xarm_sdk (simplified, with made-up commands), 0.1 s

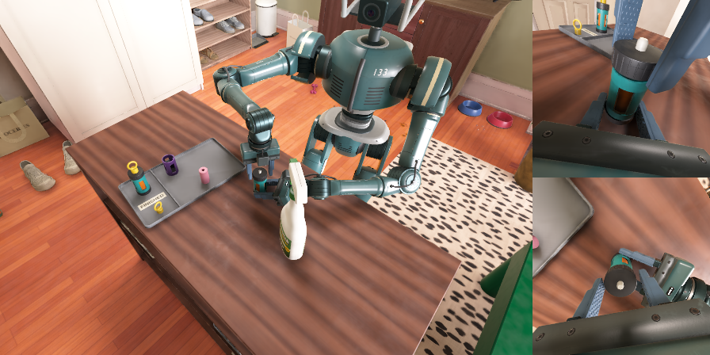R 498 -170 96, 1 -1 -100, -66 75 -1, 57. L 498 -170 15, 17 -92 -37, -98 -18 -1, 46. Base. Camera 1061 152 800, -59 -31 -75, -47 88 0
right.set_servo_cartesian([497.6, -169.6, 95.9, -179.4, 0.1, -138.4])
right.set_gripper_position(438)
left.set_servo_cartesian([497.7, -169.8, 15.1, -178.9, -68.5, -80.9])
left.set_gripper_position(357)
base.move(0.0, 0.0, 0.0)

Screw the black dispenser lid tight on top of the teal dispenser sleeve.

right.set_servo_cartesian([498.5, -169.1, 95.9, -179.4, 0.1, -138.4])
right.set_gripper_position(307)
left.set_servo_cartesian([497.6, -168.5, 8.5, -179.0, -67.9, -80.8])
left.set_gripper_position(287)
base.move(0.1, -0.2, 0.0)
